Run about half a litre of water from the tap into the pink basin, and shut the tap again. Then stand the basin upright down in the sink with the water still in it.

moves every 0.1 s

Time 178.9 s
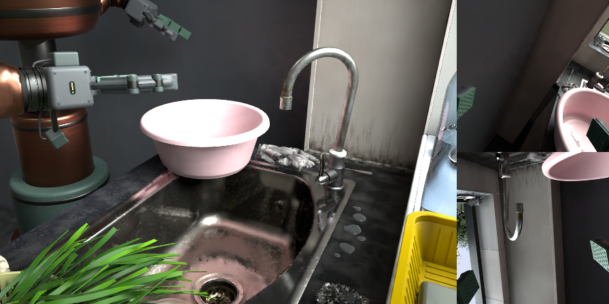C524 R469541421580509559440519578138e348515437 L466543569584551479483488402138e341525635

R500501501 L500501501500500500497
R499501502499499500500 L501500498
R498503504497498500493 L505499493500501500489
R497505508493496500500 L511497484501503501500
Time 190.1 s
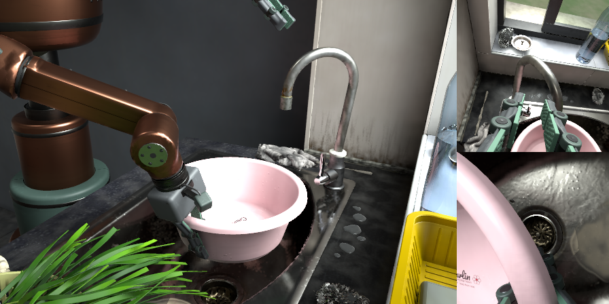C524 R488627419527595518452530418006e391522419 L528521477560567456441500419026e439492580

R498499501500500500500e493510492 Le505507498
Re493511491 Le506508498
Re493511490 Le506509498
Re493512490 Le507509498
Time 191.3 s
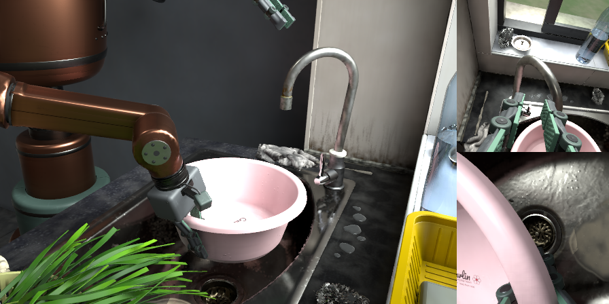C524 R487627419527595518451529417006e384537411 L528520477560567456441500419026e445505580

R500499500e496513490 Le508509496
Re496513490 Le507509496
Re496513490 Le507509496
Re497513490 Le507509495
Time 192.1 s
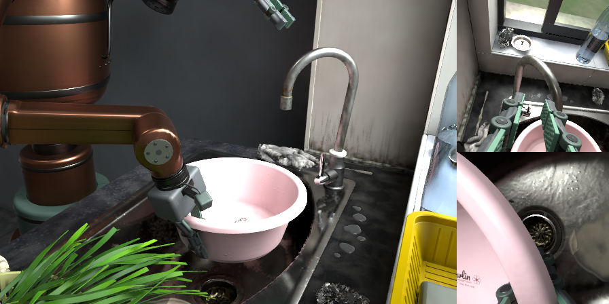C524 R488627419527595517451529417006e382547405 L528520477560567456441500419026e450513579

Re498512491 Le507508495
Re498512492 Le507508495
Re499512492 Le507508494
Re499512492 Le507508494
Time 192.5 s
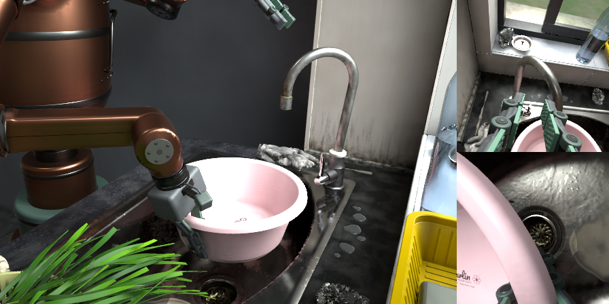C524 R487627419527595518451529418006e381552402 L528520477560567456441500419026e452517578

Re499512492 Le507508494
Re499512492 Le507508494
Re500512492 Le507508494
Re500512493 Le507508494
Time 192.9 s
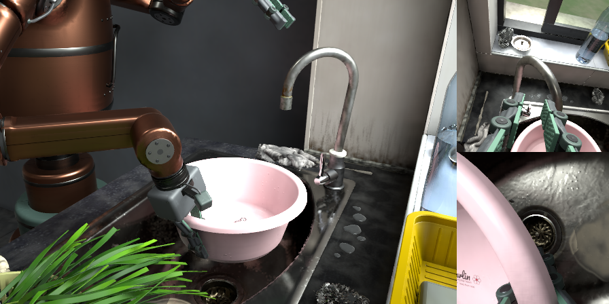C524 R487627419527595517451529418006e380556400 L528520477560567456441500419026e455521577

Re500512493 Le507507494
R499500501e500512494 Le507507494
Re500512494 Le507507494
Re500512494 Le507507493
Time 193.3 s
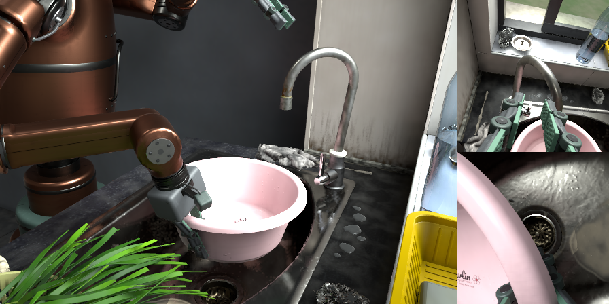C524 R487627419527595518451529418006e380561398 L528520477560567456441500419026e457525576

Re501512495 Le507507493
Re501512495 L498500501500500500500e507507493
Re501511496 L498500501e506506493
Re501511496 L498501501e506505494
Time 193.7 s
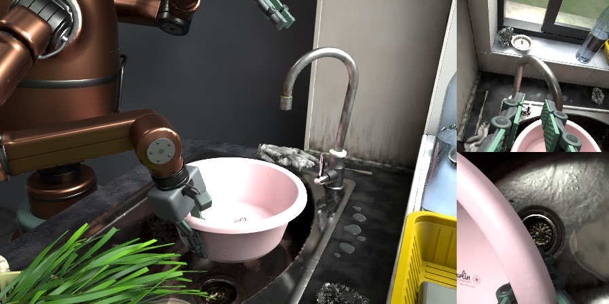C524 R487627419527595518451529418006e380565396 L528520477560567456441500419026e460529574

Re501510497 Le505504494
Re501509498 L499501501e504503495
Re501508498 Le503503495
Re501507498 Le503502495
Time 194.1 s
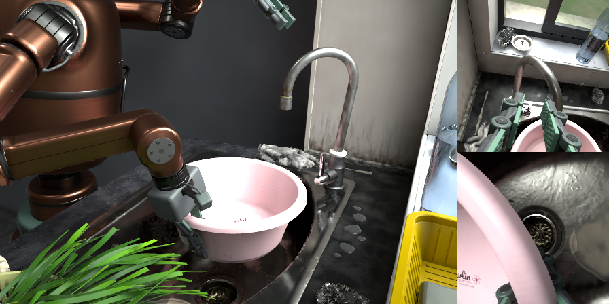C524 R487627419527595518451529418006e380569395 L528520477560567456441500419026e462531573

R499501501e501507498 L498501501e503502495
Re501506499 Le503501495
Re501506499 Le502501496
Re501505499 Le502501496
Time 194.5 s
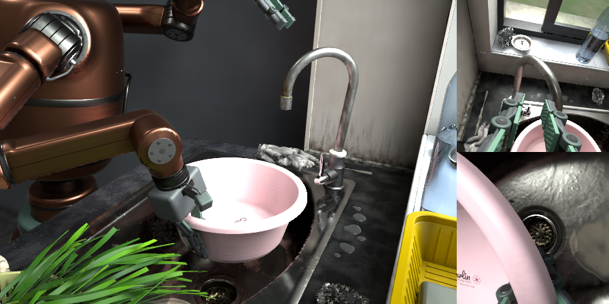C524 R488627419527595518452529417006e381571395 L528520477560567456441500419026e463533572

hold
Re501504500 L499501501e501500496
L499501501
Re501504500 Le501499497
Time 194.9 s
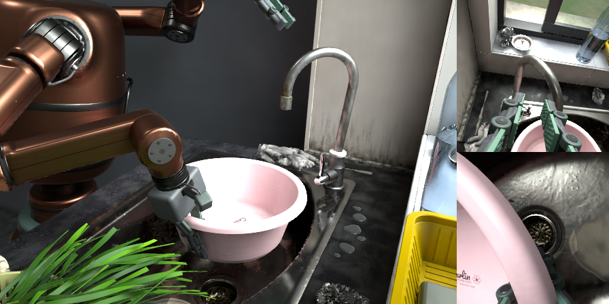C524 R487627419527595518452529417006e381573395 L528521477560567456441500419026e464534572

hold
hold
hold
hold
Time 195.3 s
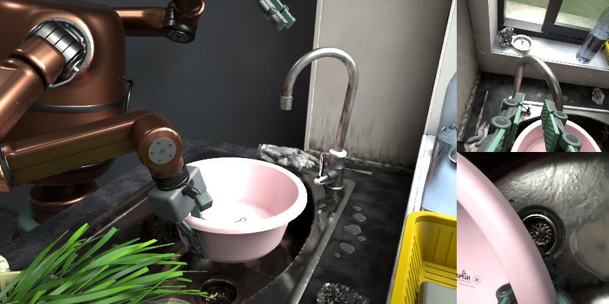C524 R487627419527595518451529418006e381573395 L528520477560567456441500419026e464534572

hold
hold
L500506500500501500500
L501513498500502500500
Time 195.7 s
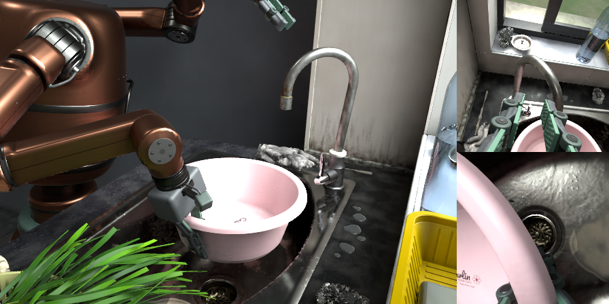C524 R487627419527595518451529418006e381573395 L529521477560567456441500419026e464534572

L504524495499503500500
L507534493499504499500e503511509
L510546491499505499500
L512553490499507499500
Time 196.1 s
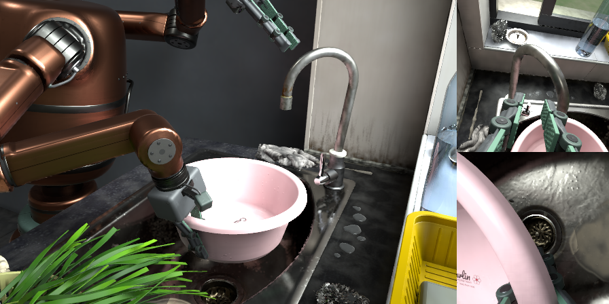C524 R487627419527595518452529418006e381573395 L531531474559566453438500422026e465539575

L512558489499507499500
L512559487499508499500e499526505
L512560487499508499500e500519506
L513560487499507499500
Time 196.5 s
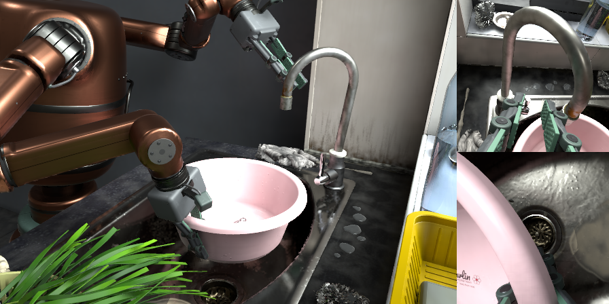C524 R487627419527595518451529418006e381573395 L537555469554565447430500429026e464549577

L514559488499507499500e498515501
L513558487499506500500e497512498
L512552487499504500500e497506495
L511545488499503500500e498500493
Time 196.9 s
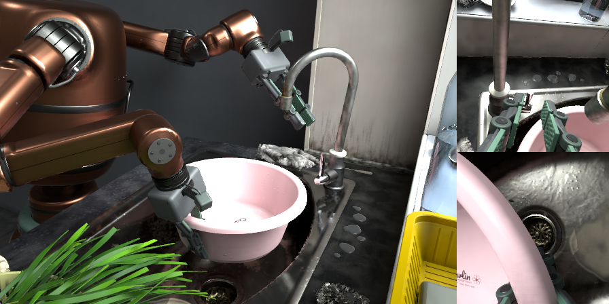C524 R487627419527595518451529418006e381573395 L542574464551565443426500433026e464555577

L508532490e497498492
L505521494e498498492
L502511497
L500505500
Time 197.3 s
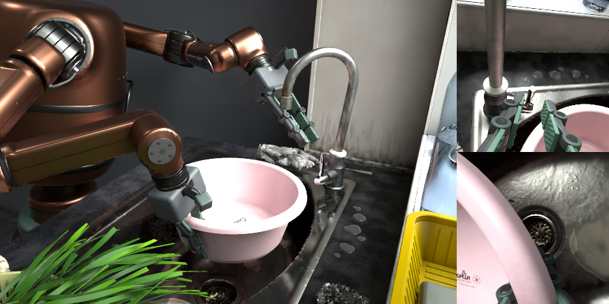C524 R487627419527595518451529418006e381573395 L544582462550565442425499434026e463555575

hold
hold
L501503498
L503506496e499491491
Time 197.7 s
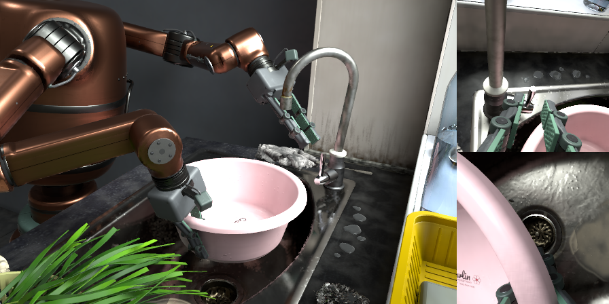C524 R487627419527595518451529417006e381573395 L545583461550565442425499434026e463555575

L506510492e498486486
L508512490e498483483
L510513489e496483478
L510514489e494484476
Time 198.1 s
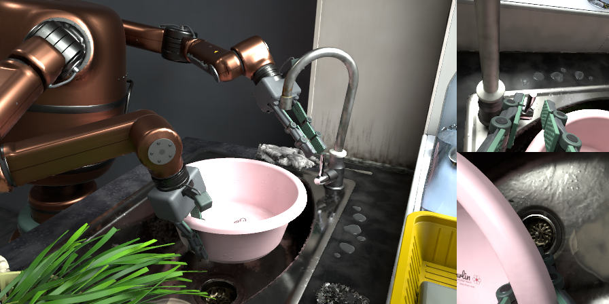C524 R487627419527595518451529418006e381573395 L547586458550565442425499434026e462551570

L508512490e493486476
L506509493e493490479
L503505496e494493486
hold
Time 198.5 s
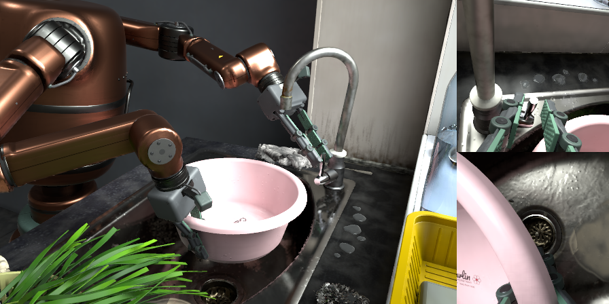C524 R487627419527595518451529418006e381573395 L550590455550565442425499434026e460547564

hold
L498499501500500499474
hold
R499500500
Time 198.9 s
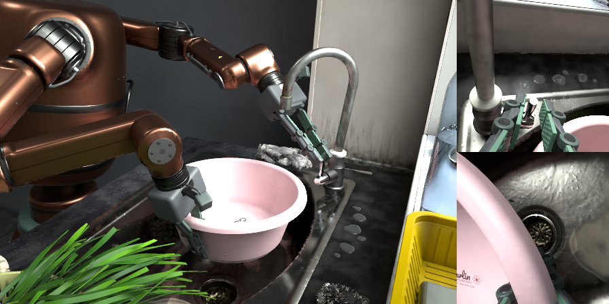C524 R487627419527595518452529417006e381573395 L551590455550564442425500434022e460547563

hold
hold
hold
hold
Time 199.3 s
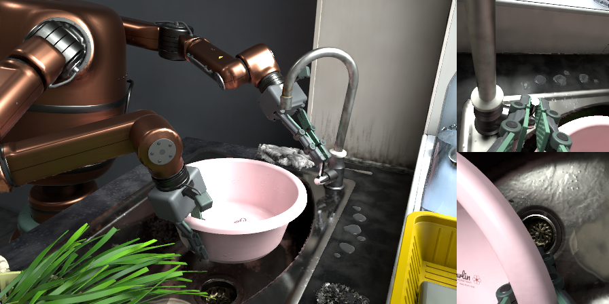C524 R487627419527595518451529417006e381573395 L551590455551564442425500434010e460547563

hold
hold
hold
L494500503
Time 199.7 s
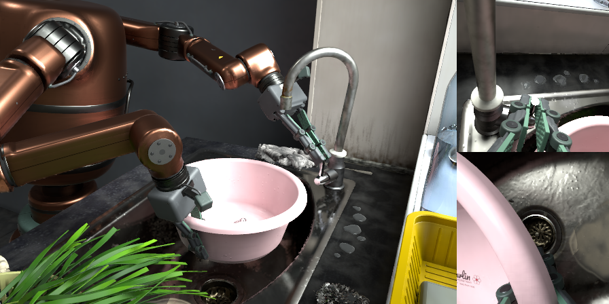C524 R487627419527595518451529418006e381573395 L551590455551564442425500434009e460547563

L491501507499500499500
L486503511498500498500
L483506515497500497500
L483509515496500497500
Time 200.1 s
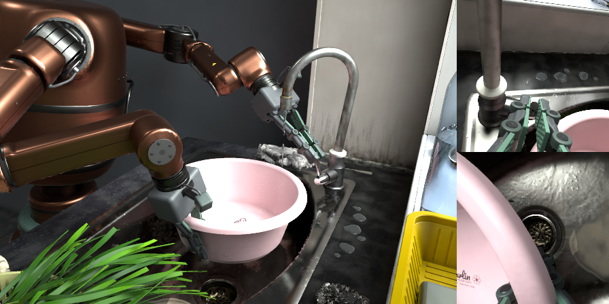C524 R487627419527595518451529418006e381573395 L548591459554560441426501433010e463551572

L484511514497500498500
L487511510498501499500
L490508507499501499500
L493505504
